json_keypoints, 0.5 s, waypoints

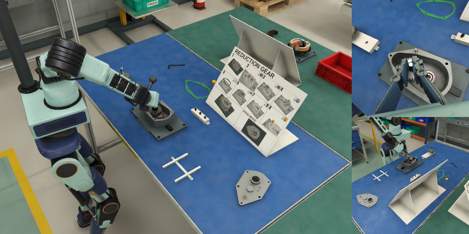R 395 -67 86, 44 52 -73, 77 -64 0, 11. Base. Camera -28 -1157 1057, 32 67 -67, 90 -45 -1
{"arm": {"points": [342.6, -129.7, 173.8, 383.6, -57.2, 86.0, 407.2, -77.1, 86.1]}, "base": [0.0, 0.0, 0.000]}

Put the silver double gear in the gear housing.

{"arm": {"points": [342.4, -130.0, 169.7, 387.6, -61.0, 82.0, 403.0, -73.9, 82.0]}}
